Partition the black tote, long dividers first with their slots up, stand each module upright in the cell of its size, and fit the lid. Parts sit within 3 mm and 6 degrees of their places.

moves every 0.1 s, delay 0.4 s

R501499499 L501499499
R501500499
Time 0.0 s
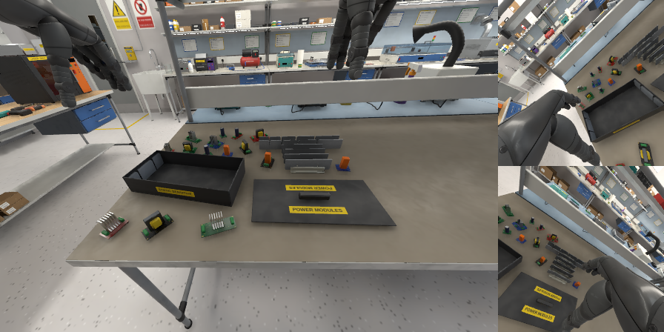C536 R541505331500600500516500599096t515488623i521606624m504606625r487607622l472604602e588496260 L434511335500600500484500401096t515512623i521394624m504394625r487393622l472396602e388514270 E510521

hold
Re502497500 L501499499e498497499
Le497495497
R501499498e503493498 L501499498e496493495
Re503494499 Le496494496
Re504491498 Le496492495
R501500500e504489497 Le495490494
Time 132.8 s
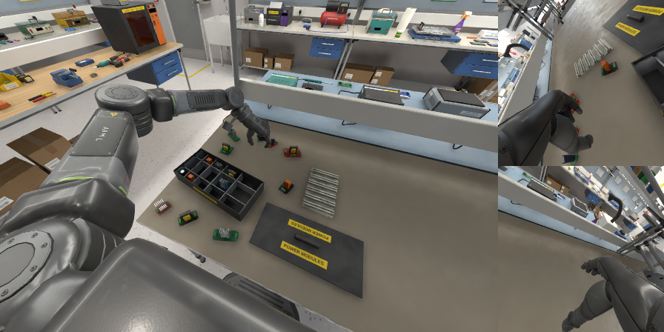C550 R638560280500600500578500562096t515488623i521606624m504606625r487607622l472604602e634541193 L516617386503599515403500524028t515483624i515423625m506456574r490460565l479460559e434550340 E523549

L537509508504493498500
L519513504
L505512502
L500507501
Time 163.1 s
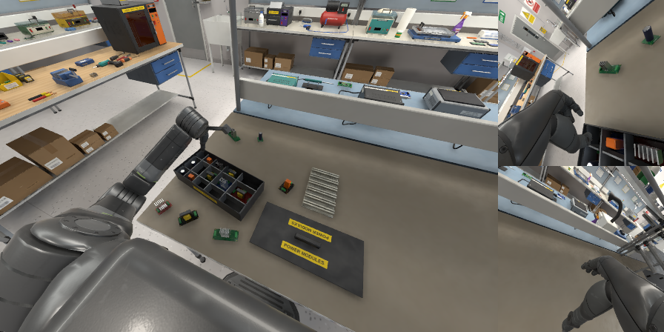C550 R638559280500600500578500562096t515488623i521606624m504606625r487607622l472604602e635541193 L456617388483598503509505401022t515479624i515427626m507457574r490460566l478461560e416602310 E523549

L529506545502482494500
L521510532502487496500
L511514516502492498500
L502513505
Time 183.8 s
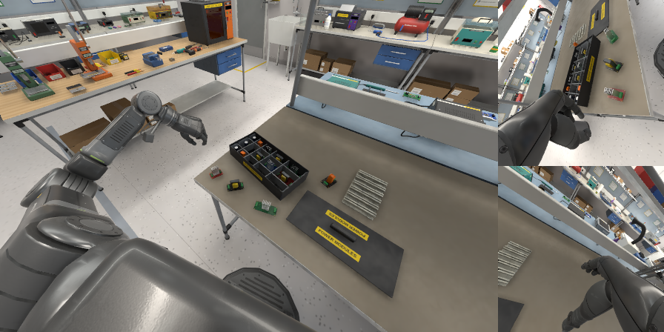C550 R639559281500600500578500562096t515488623i521606624m504606625r487607622l472604602e635540195 L452610380501595530400500504011t516472625i515435625m506456574r490460566l479461559e394582305 E523549

hold
hold
hold
L507500495499501500500t500503499i500496500
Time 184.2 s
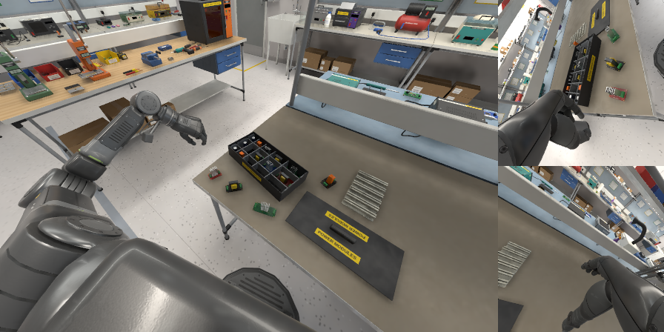C550 R638560280500600500578500562096t515488623i521606624m504606625r487607622l472604602e635541193 L451610379501595530400500504011t516472625i515435625m506456574r490460566l478461559e393582303 E523549

L515501487498502500500t500507499i500492500
L526502477497504501500
L534503471496505501500
L541504465494505501500
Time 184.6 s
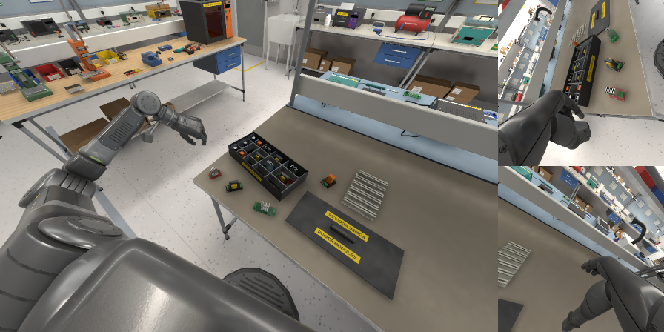C550 R638560280500600500578500562096t515488623i521606624m504606625r487607622l472604602e635541193 L451610379501595530400500504011t516472625i515435625m506456574r490460566l478461559e392582304 E523549

L546505460493506500500
L549505458493507500500
L549505458493507500500
L549504458493507501500
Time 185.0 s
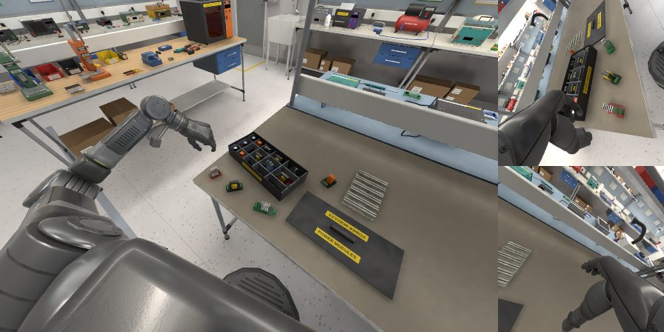C550 R638559280500600500578500562096t515488623i521606624m504606625r487607622l472604602e635541193 L462611370501597526400499510022t516479624i515427625m506456574r490460566l478461559e393583304 E523549

L548505458493507501500
L548505458494506500500
L548505458493506500500
L548505458493507500500
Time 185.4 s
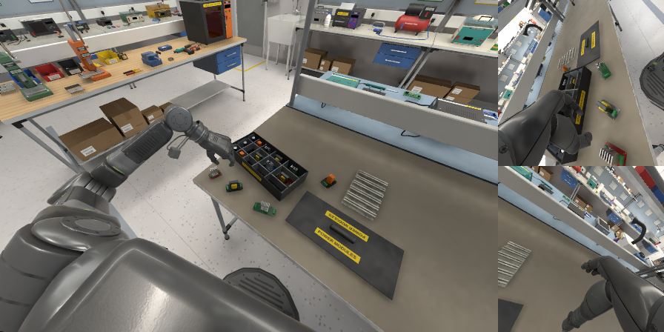C550 R638560280500600500578500562096t515488623i521606624m504606625r487607622l472604602e635541193 L481613353502599516402499518022t516479624i515427625m506456574r490460566l478461559e399588307 E523549

L547505459493507500500
L539508466495506500500
L530511473496504500500
L517514484497502500500
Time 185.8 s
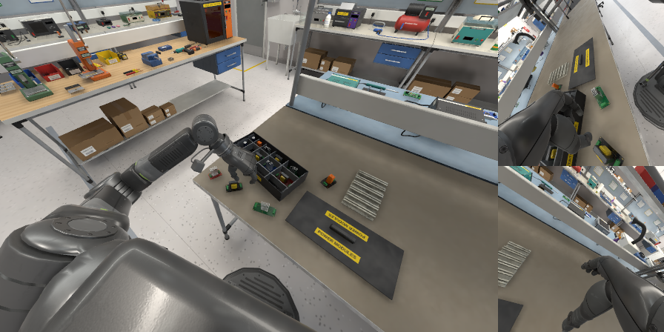C550 R638560280500600500578500562096t515488623i521606624m504606625r487607622l472604602e635541194 L500615336502600507404500527022t516479624i515427625m506456574r490460566l478461559e411596312 E523549

L507513493
L501509499
hold
hold
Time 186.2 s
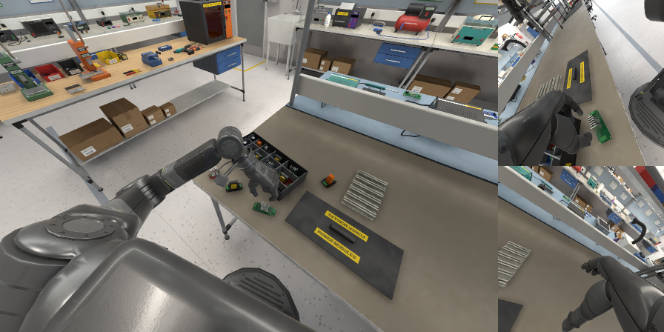C550 R638560280500600500578500562096t515488623i521606624m504606625r487607622l472604602e634541194 L515619322501600500406501534022t516479624i515427625m506456574r490460566l479461559e424603315 E523549

hold
hold
hold
L498499501
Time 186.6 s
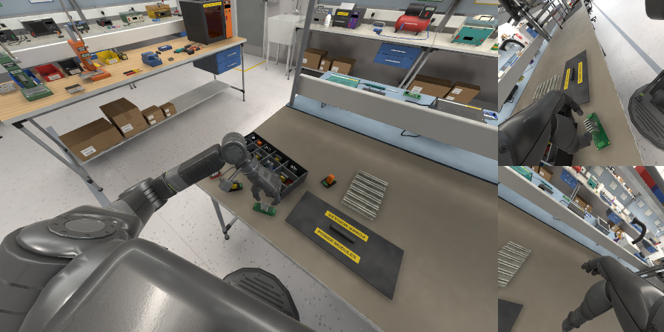C550 R638560280500600500578500562096t515488623i521606624m504606625r487607622l472604602e634541194 L516622322502600499406502534022t516479624i515427625m506456574r490460566l479461559e426605314 E523549

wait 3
L498505500
L498510501
L498513501
L499513501t500498500i500502500
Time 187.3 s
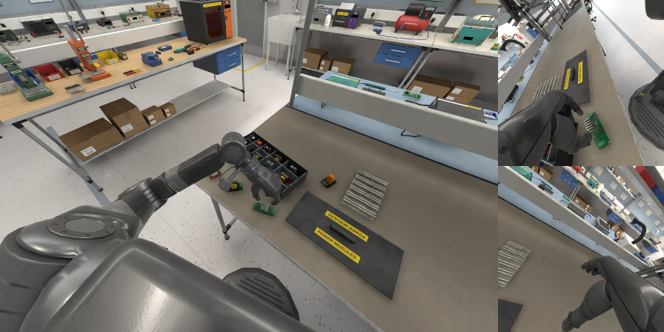C550 R638560280500600500578500562096t515488623i521606624m504606625r487607622l472604602e634541193 L516622322502600499406502534022t516479624i515427625m506456574r490460566l479461559e426604314 E523549

L499510500t500496500i500504500e500506494
L499507500
L499503500t499497500i499504500
Lt499497500i499504500
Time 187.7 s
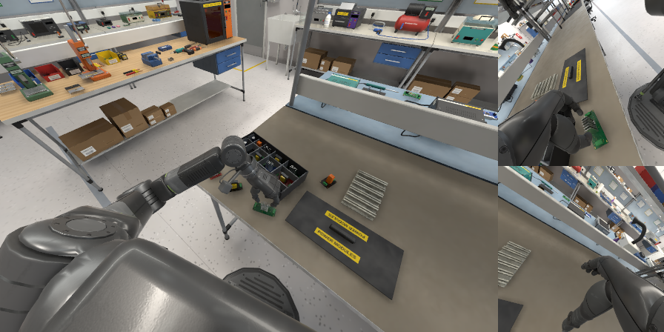C550 R638560280500600500578500562096t515488623i521606624m504606625r487607622l472604602e634541193 L516626322502600499406502534022t516479624i515427625m506456574r490460566l479461559e425605313 E523549

Li500504500
Lt500497500i500505500
Lt501500500i500502500
Lt501494499i501507498m500500498r500500499l500500499
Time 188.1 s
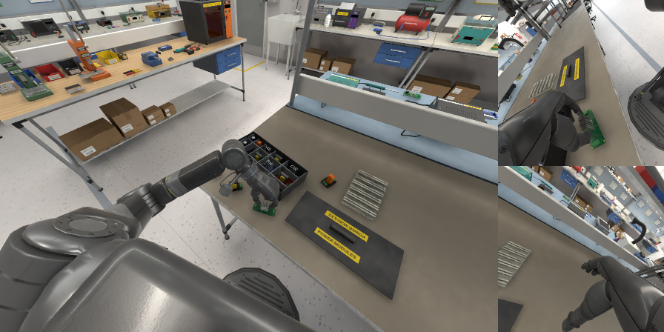C550 R638560280500600500578500562096t515488623i521606624m504606625r487607622l472604602e634541194 L516629322502600499406502534016t515475624i515431625m506456574r490460566l479461559e424607311 E523549

Lt501489497i502512496m500500497r500500497l501500497
L499494501t501486496i502512496m500500497
L499485501t501486497i502512497m500500497r500500497l501499497
L499471502500501500500m500500497r500500497
L500459503500502500500m500500497r500500497l500500498
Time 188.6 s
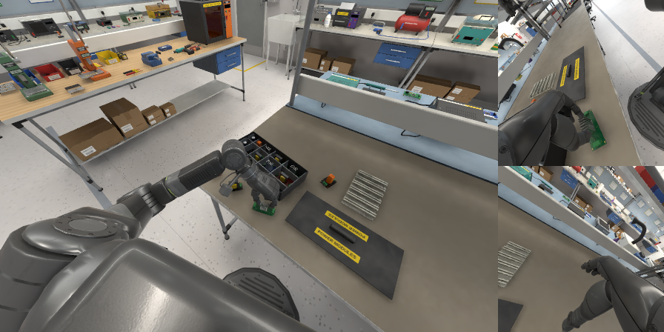C550 R638560280500600500578500562096t515488623i521606624m504606625r487607622l472604602e634541194 L516629322502600499406502534013t515474624i515435625m507456573r490460565l478461559e424607311 E523549

L506458513500508500500i502513496m500500497r500500497l500500498
L513469529499519500500
L520482542499528500500m500500497r500499497l500499498
L523492549500533500500
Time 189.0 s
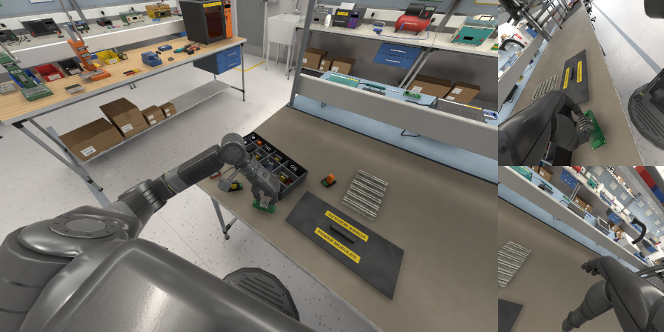C550 R638559280500600500578500562096t515488623i521606624m504606625r487607622l472604602e634541194 L516621322502600499406502535012t515472624i515435625m507456569r490460561l479460555e425605313 E523549

L519500542500528500500m500500497l500499498
L512505527500519500500m500499498r500499499
L505506513500509500500
hold
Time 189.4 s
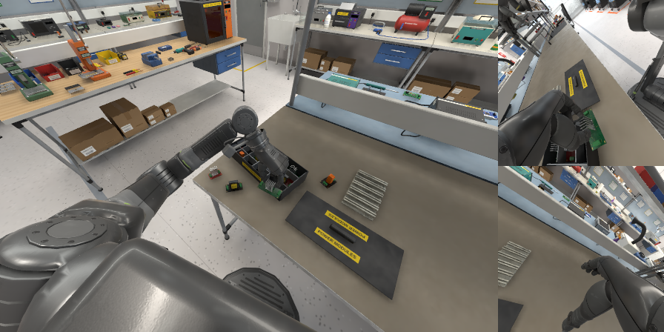C550 R638559280500600500578500562096t515488623i521606624m504606625r487607622l472604602e634541194 L521610334501600498419502559012t515473624i516435625m507456566r490460558l479459553e437597324 E523549

Lr499499499
L498499500501500500500
L499500500
hold
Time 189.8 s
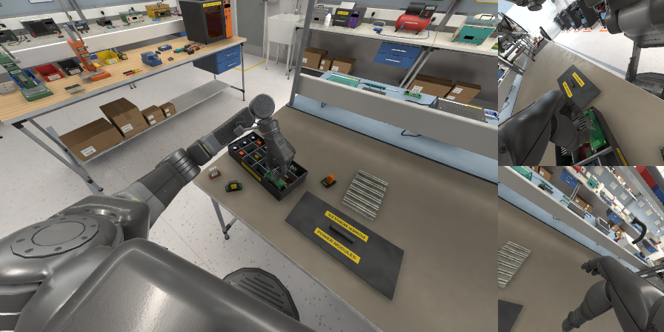C550 R638560280500600500578500562096t515488623i521606624m504606625r487607622l472604602e634541193 L526612344501600497435503576012t515473624i516435625m507455563r490459557l478458551e450591330 E523549

L501503499501500500500
L502505499502499500500
L501509499
L499510499
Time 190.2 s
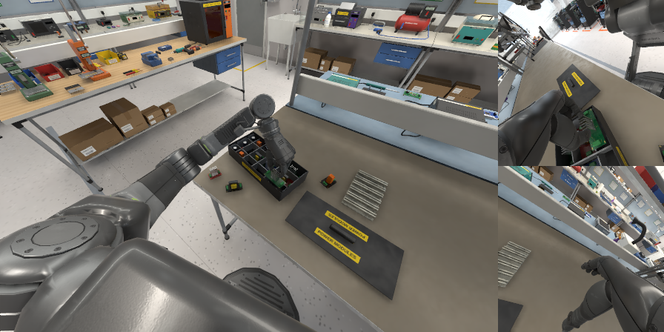C550 R638560280500600500578500562096t515488623i521606624m504606625r487607622l472604602e634541193 L526612344501600498435502576012t515473624i516435625m507455563r490458556l478458551e451591330 E523549

L497512499
L497513499
L498516500
L499517500
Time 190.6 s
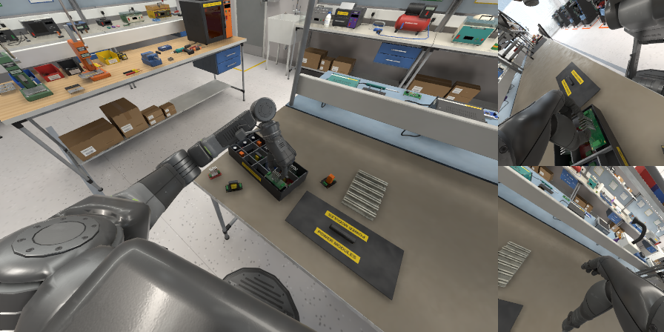C550 R638560280500600500578500562096t515488623i521606624m504606625r487607622l472604602e634541193 L527615344500600500435500576012t515473624i516435625m507455563r490458556l478458551e451592330 E523549

L499518500
L499517499t501490498i501509498r500499500
L499513499t500497499i500503499
L499508500t500501500i500499500r500501500
